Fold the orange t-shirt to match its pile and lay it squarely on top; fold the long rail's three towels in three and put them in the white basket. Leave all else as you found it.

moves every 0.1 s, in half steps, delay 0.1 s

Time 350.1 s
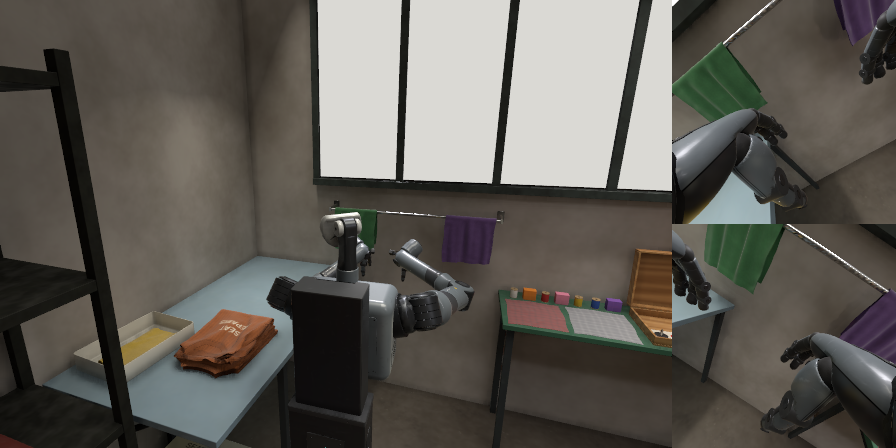C515 R588675667492598520531483593080t517499624i528595625m506595625r483595621e610650548 L542677682512598514469517406080t516502624i528405625m506405624r483405621e470667593

L499500498 B500500422
B500500424
B500500427
B500500433
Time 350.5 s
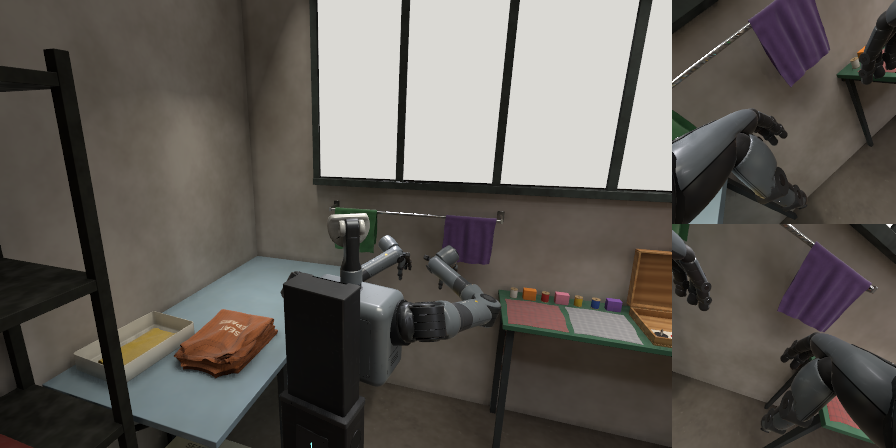C515 R628675642497598522553483583080t517499624i528595625m506595625r483595621e621650521 L587677668515598511448517417080t516502624i528405625m506405624r483405621e495667598

B500500440
R496500501 L496498501 B500500447
B500500454
B500500464
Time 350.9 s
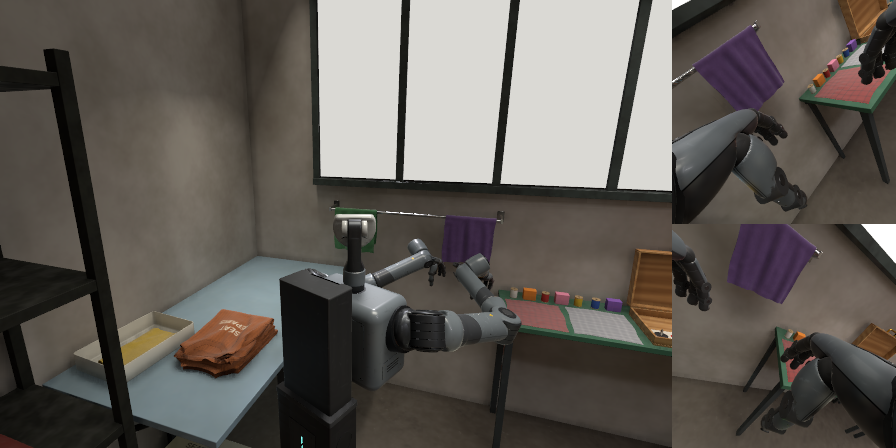C515 R654675616501598522568483572080t517499624i528595625m506595625r483595621e625650499 L619677649517598508433517428080t516502624i528405625m506405624r483405621e516667598

L496500501 B500501473
R497498503 B500501482
B501501491
R497500503 L497500503
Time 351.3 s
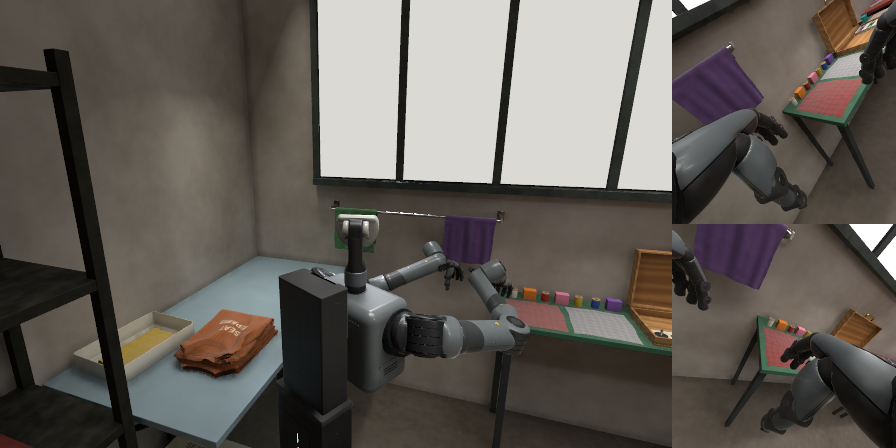C515 R665675602503597522574483565080t517499624i528595625m506595625r483595621e625650488 L633677638517598506426517434080t516502624i528405625m506405624r483405621e525667597

hold
hold
hold
hold
